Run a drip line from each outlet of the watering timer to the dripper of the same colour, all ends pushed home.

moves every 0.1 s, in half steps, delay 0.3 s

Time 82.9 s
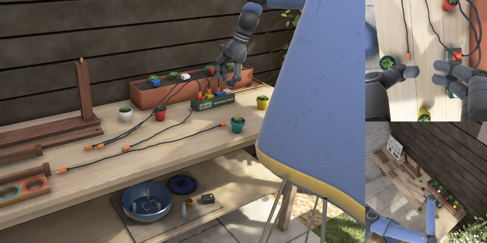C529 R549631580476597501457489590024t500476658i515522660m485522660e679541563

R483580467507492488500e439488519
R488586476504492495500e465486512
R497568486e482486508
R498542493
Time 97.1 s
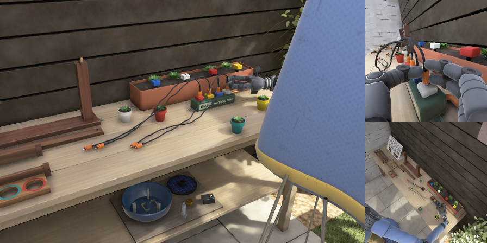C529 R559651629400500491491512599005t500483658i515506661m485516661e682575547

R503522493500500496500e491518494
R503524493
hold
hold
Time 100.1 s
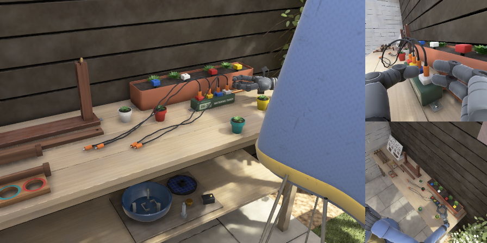C529 R568651630400500491491513599023t500477659i515522660m485522660e688577542

R473422438515498489500
R438434418531494482500
R417450410551490475500
R414462408567484472500
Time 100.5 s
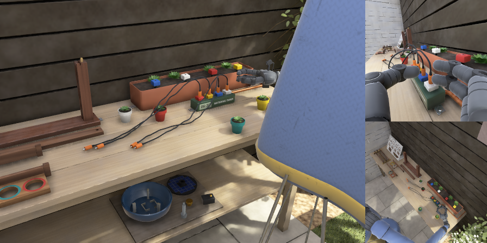C529 R572640626400501491491512599023t500477659i515522660m485522660e699568540

R418472412576478472500
R426478421576472472500
R430480427573468473500
R433482431570464474500
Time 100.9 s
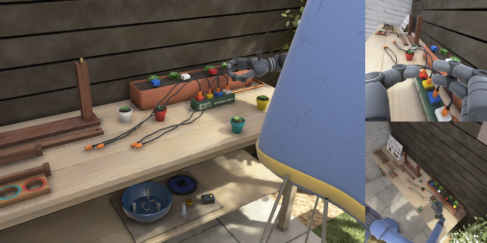C529 R553629605404526488481472594023t500477659i515522660m485522660e705540548

R435484436568462475500
R440488440563458475500
R440488440559456476500
R443490443554454476500
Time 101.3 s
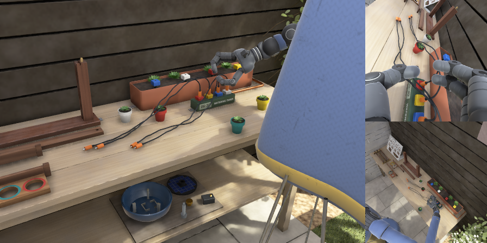C529 R539627592413548487456438565023t500477659i515522660m485522660e701537551

R444492446552452477500
R442494445550448477500
R442494445547446478500
R443496443545444477500
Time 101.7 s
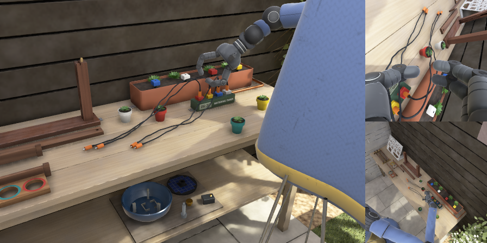C529 R526626580428568487431429515023t500477659i515522660m485522660e690544557

R440498440544438476500
R434500438542432474500
R431502434541428473500e333510531
R428504431536424473500
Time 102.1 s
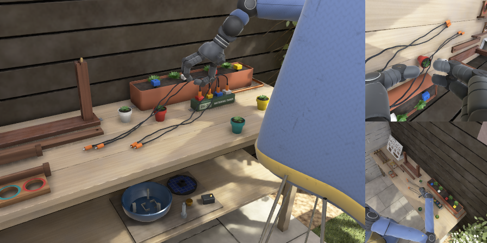C529 R514626568446583489426446460023t500477659i515522660m485522660e668553564

R433504435529428475500e333486516
R445506444521438478500e361460515
R454506452515448482500e385440513
R458506454513452484500e393434510
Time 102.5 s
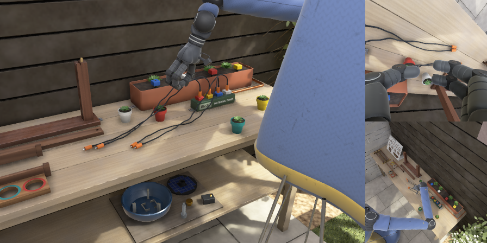C529 R500627555467594492455477414023t500477659i515522660m485522660e634556571

R448512447513444484500e373434500
R435518436512430481500e351434487
R426524426512422481500e339428473
R421532422510422487500e349422464
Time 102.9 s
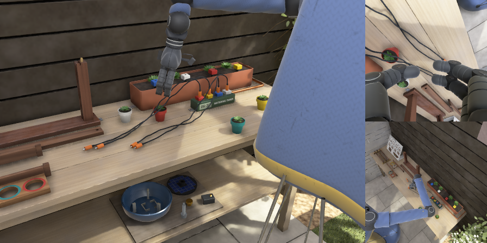C529 R488629544486599495500495400023t500477659i515522660m485522660e599540574

R422542420507424494500e359418455
R427558424505426498500e374440449
R436572434504436501500e398494447
R451584449501456503500e431538456
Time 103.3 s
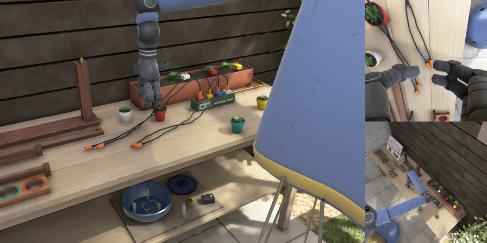C529 R471636529500600498555499417023t500477659i515522660m485522660e565523567

R470582467499474502500e462546470
R486566482
R495540492
R500516496
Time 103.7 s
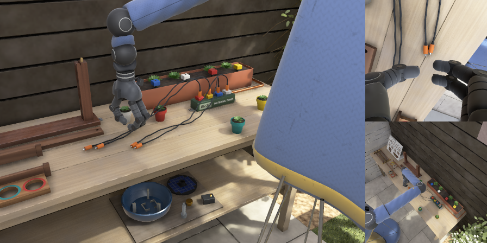C529 R459650518501600501583499445023t500477659i515522660m485522660e549523559

hold
R501498496
hold
hold
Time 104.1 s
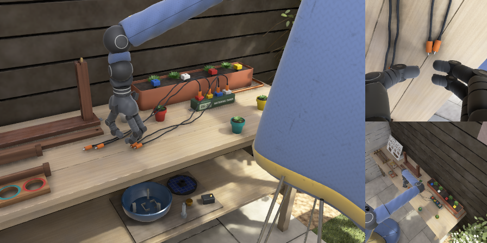C529 R457661516501600500586499449023t500477659i515522660m485522660e545529556

hold
R500498500
hold
hold
R500516494500498500500
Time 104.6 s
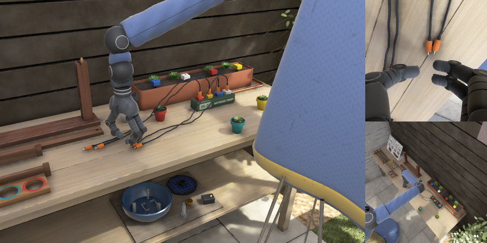C529 R457661515500600500586500449023t500477659i515522660m485522660e546529556

R500534489
R503544488502498501500
R503544493501498503500
R510536506499498502500
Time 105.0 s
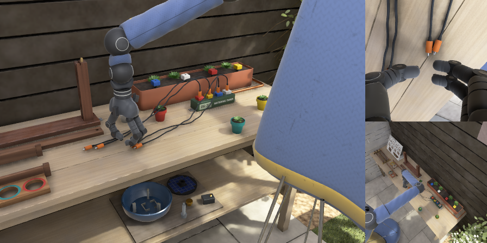C529 R457664515501600500586499449023t500477659i515522660m485522660e546530556

R517522524
R523510535
R526502538
R526504538i500501501
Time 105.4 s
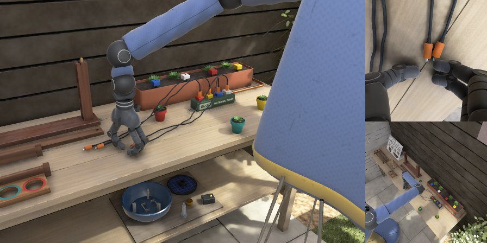C529 R458673516500600500587500450023t500477659i515522660m485522660e546536555

R524506533
R514506518
R507506505t500499501i500502502m500501502
hold
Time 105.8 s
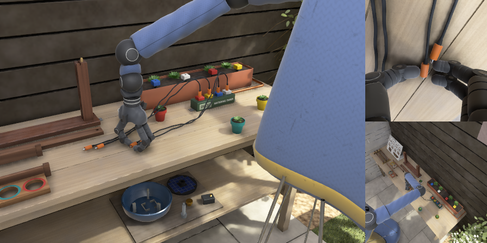C529 R463673524499600500587500451021t500477658i515521659m485521659e552536559

Rm500502502
R504506501i500503503
R505504504m500502502
R506502507
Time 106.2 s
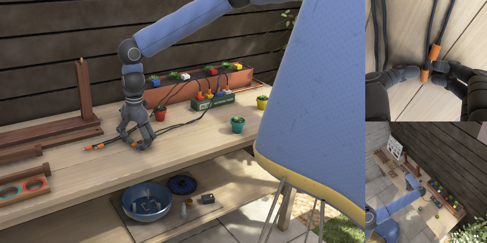C529 R464673525500600500587500451021t500477658i515521659m485521659e554536560

Rt500498501i500503503m500502502
Rt500498501i500503503m500502502
hold
Rt500499501i500504503m500503502
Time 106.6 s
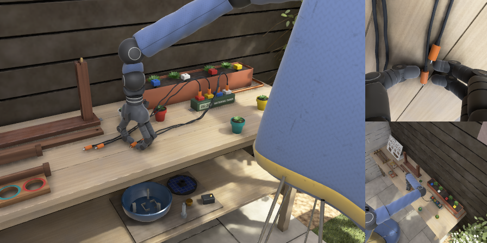C529 R465673526500600500587500450022t500477658i515521660m485521660e554535560

Rt500504501i500498502m500497501
R504502500t500506500i500496500m500495500
Ri500495500
Rt500504500i500495500m500494500
Rt500503500i500495500m500495500
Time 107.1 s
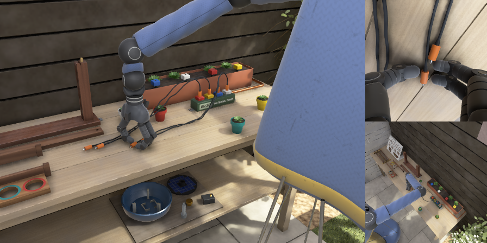C529 R465673526500600500587500450021t500478659i515521660m485521660e554535560

Rt500499500i500501500m500499500
Rt500505496i500496498m500495497
Rt500512492i500491495m500490494
R501500498t500517489i500486493m500486492
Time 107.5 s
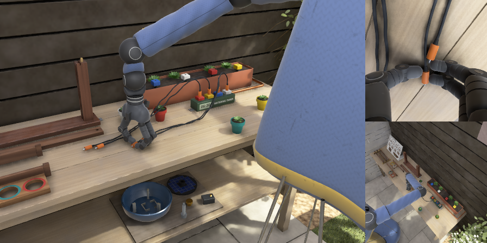C529 R465673527500600500587500450012t500482659i515516660m485516660e555535560

R499492497i500489494
R501482498t500515492i500489495m500484493
R504466501
R507456505i500488494e505472508
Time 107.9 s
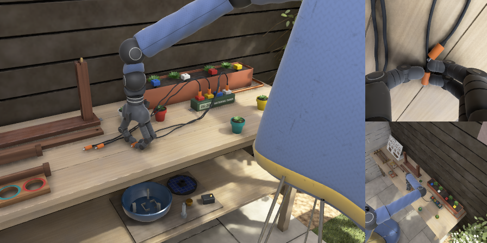C529 R465673527500600500587500451005t500486656i515511657m485515659e555536560

R508454507t500515491m500483491
R507460509
R504474506
hold
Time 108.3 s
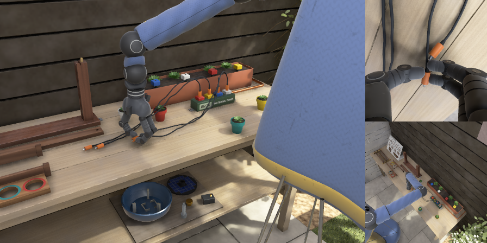C529 R466665528499600500587501450004t500486656i515511658m485515660e557530563

hold
hold
hold
hold
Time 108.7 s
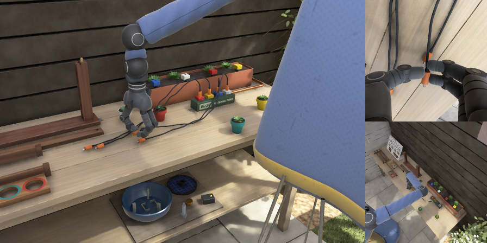C529 R467662529499600500587500450004t500486656i515511658m485515660e558528563

hold
R502478505500508500500
R503456514500520500500
R501432524501544498500
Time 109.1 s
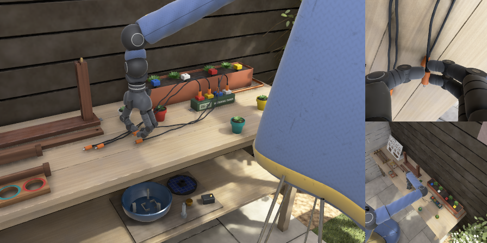C529 R467662529500600500587500450004t500486656i515511658m485515660e558528563

R501418530501568498500
R502412533500586500500e522472515
R504416534500596500500
R501422535500600500500
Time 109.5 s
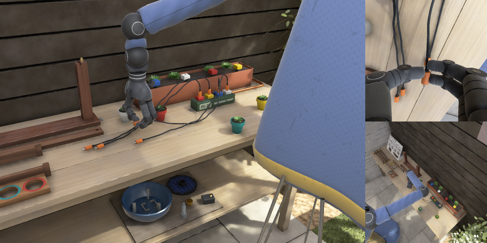C529 R467652534500600500572500431004t500486656i515511658m485515660e561525565

R501428535500600500500
R502434533501598498500
R502436533500600500500e510482506
R502440533503598503500
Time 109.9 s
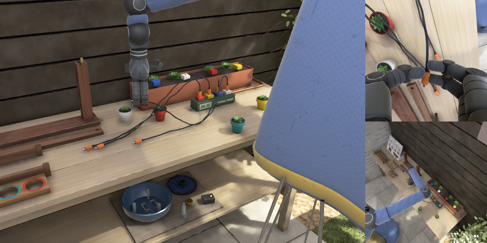C529 R468634542499600501507501400004t500486656i515511658m485515660e568519569

R505444536506598507500
R505450536509594514500
R505456536511590521500
R504460538512588528500e552498516
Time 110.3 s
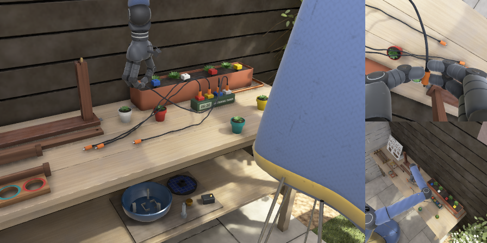C529 R468621550499600503437502423004t500486656i515511658m485515660e572516571

R506464539512588535500e554494517
R506468541512586541500e557478518
R507478542510582545500e554486515
R505474547507580552500e563494516
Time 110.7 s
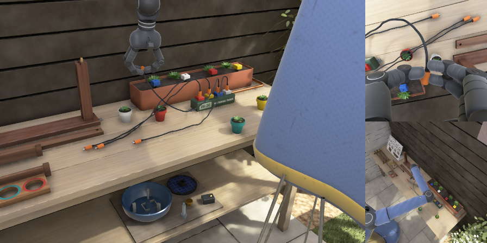C529 R469611560487598517402490481004t500486656i515511658m485515660e581515574

R509484549505578558500e566518513
R510486551502574565500e578538513
R507490552500570571500e582552510
R508494550498560570500e587558508
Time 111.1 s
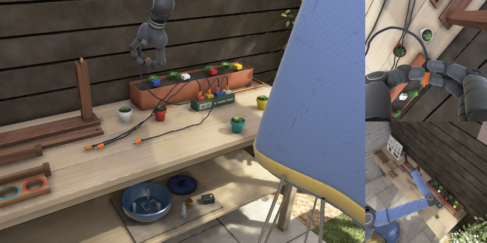C529 R470607571470588538419456538004t500486656i515511658m485515660e593511577

R508498546495548567500e594560502
R507498542497540563500
R507498533496530554500e588564494
R505502526496520543500e576552493
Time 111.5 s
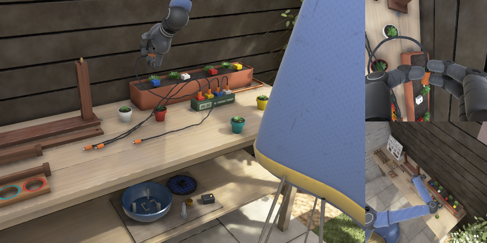C529 R472605583454568557476429566004t500486656i515511658m485515660e609520579

R505502526497516540500
R504502523498516538500
R504500523498514538500
R501504524498510538500
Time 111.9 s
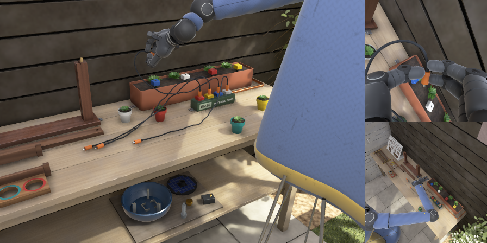C529 R472605592445549567522431569004t500486656i515511658m485515660e627533578

R502508527498508538500e500498500
R502508527498508538500e487506499
R503506525498508538500e482520497
R502510527497508540500e479532494
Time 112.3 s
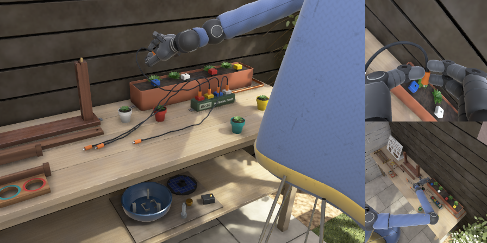C529 R473606598440536572547443568004t500486656i515511658m485515660e630534577

R502520533494508547500e474550490
R503534542493508557500e468572483
R503540546495506562500e457586477
R504560545499504553500e453592471
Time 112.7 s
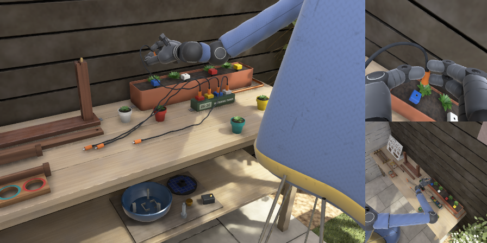C529 R474607604437522574564460566004t500486656i515511658m485515660e628537577

R503582536503500537500e448594467
R503578520505500521500e458576471
R500556506e472552478
R499528497t500515492i500488494e484528487
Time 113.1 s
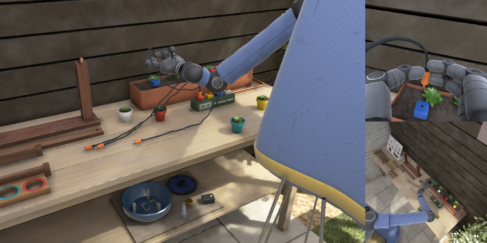C529 R475619614435501576576492565004t500486656i515511658m485515660e620552573

R500508496t500514493i500489495m500484492
Rt500511495i500492496m500487494
Ri500491496
Rm500486493
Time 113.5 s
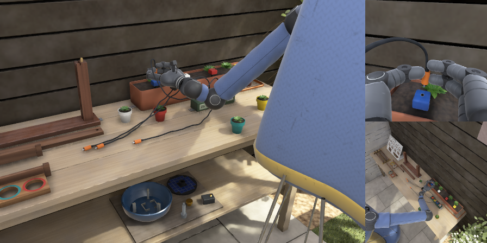C529 R475629617435495576576496565004t500486656i515511659m485515660e614563568

hold
hold
R500494496
hold
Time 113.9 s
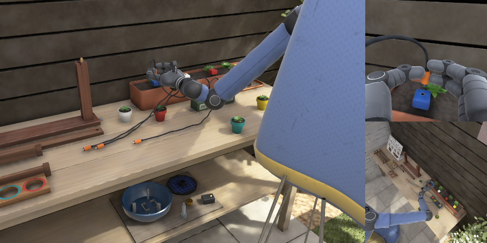C529 R475630617435495576576495564004t500486657i515511659m485515661e614563568

hold
hold
hold
R500502494504500500500
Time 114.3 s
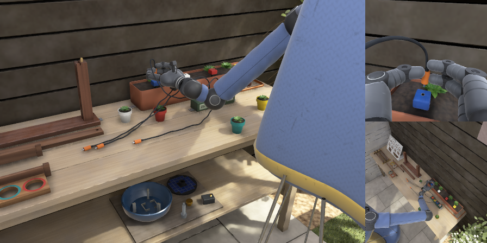C529 R475629616435495576576495564004t500486657i515511659m485515661e614563568

R501506492507500498500
R501506492
R500506494504500500500
R500510496
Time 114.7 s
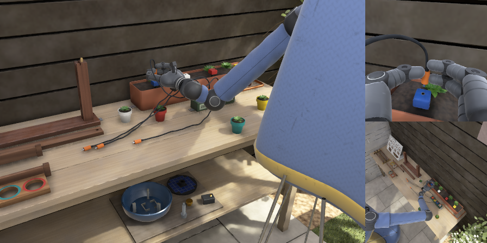C529 R475630616435494576576494564004t500486657i515511659m485515661e614564568

R501512496
R501510498
R501508498
hold
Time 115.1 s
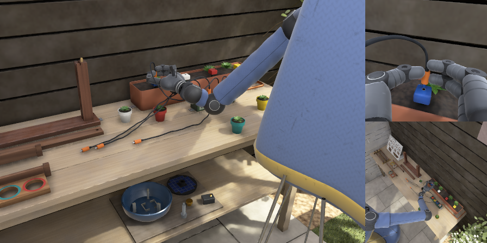C529 R475633616435492576576492564004t500486657i515511659m485515661e612567567

Rt500513493i500490494m500485492
Rt500515492i500488493m500484491
Rt500516490i500487492m500482490
Rt500517490i500486492
